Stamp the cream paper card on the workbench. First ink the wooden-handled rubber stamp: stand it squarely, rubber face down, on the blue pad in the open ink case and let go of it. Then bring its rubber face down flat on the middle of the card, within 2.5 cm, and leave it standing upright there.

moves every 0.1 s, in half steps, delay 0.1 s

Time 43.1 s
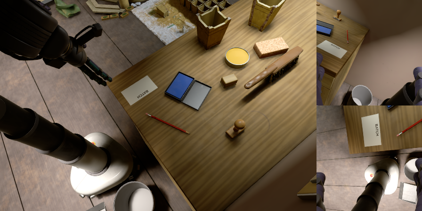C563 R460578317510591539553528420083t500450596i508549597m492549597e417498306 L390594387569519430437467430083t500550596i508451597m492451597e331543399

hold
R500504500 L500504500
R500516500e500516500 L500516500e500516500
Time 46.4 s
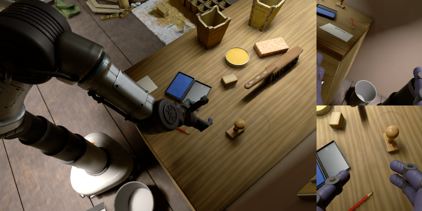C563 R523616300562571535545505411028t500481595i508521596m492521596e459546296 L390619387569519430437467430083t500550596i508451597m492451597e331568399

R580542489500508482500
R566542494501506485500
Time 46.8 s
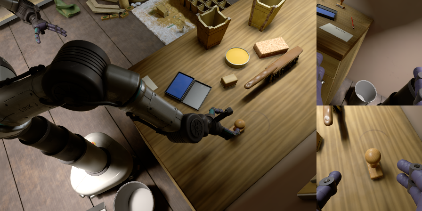C563 R539625299570564532541500409055t500466596i508532597m492532597e467561293 L391619387569519430437467430083t500550596i508451597m492451597e331568399

R517522504
R507512502
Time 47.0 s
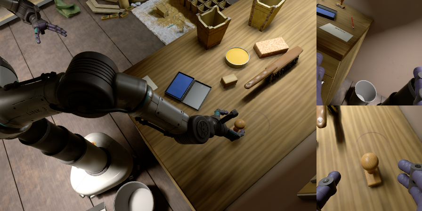C563 R541627299571563532541500409056t500466596i508533596m492533596e468565293 L391619387569519430437467430083t500550596i508451597m492451597e331568399

hold
hold
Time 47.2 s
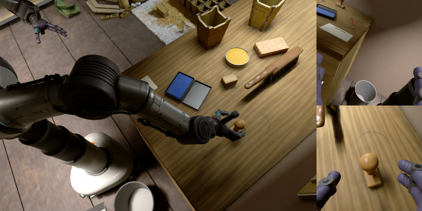C563 R541628299571563532541500409056t500466596i508533596m492533596e469565293 L391619387569519430437467430083t500550596i508451597m492451597e331568399

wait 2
R507510504t500505500i500496500m500496500
R514522509t500506500i500494500m500494500
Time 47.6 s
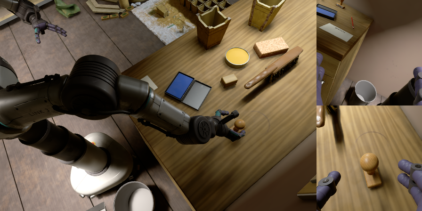C563 R541628299571563532541500409056t500466596i508533596m492533596e469567293 L390619387569519430437467430083t500550596i508451597m492451597e331568399

R519532510
R521538511i500495500m500495500
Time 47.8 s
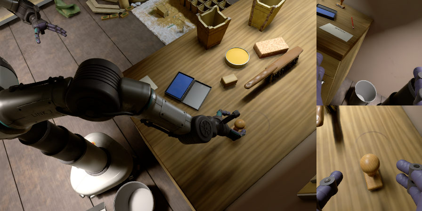C563 R543631300571563532541500409048t500470596i508529596m492529596e470571294 L391619387569519430437467430083t500550596i508451597m492451597e331568399

R521538511i500495500m500495500
R521536509t500501500i500495500m500495500
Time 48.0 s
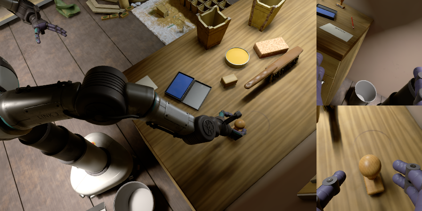C563 R546636302571563532541500409044t500471596i508527596m492527596e470578294 L391619387569519430437467430083t500550596i508451597m492451597e331568399

R516530506t500503500i500495500m500495500
R511520503t500505500i500495500m500495500
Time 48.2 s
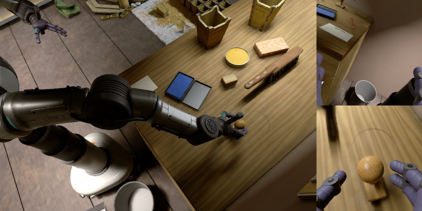C563 R548640303571563532541500409040t500472596i508524596m492524596e470585294 L391619387569519430437467430083t500550596i508451597m492451597e331568399

R505510503t500505500i500495500m500495500
Rt500505500i500495500m500495500
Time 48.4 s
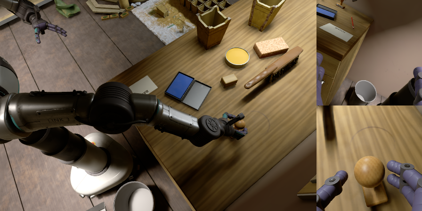C563 R549642303571563532541500409035t500475596i508521597m492521597e470588294 L391619387569519430437467430083t500550596i508451597m492451597e331568399

Rt500505500i500495500m500495500
Rt500505500i500495500m500495500
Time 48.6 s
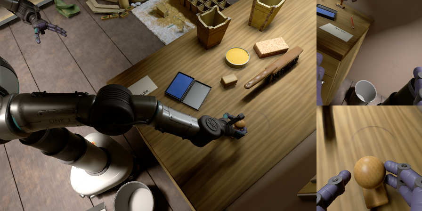C563 R549642303571563532541500409029t500478596i508518597m492518597e470588294 L391619387569519430437467430083t500550596i508451597m492451597e331568399

Rt500506500i500495500m500495500
Rt500504499i500498500m500498500
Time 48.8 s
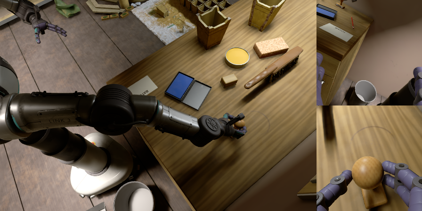C563 R549642303571563532541500409026t500479597i508517597m492516597e470588294 L390619387569519430437467430083t500550596i508451597m492451597e331568399

R500496500t500511497i500492498m500493498
R500482500t500518493i500487495m500487495
R497464503500498500500t500520492i500485494m500485494
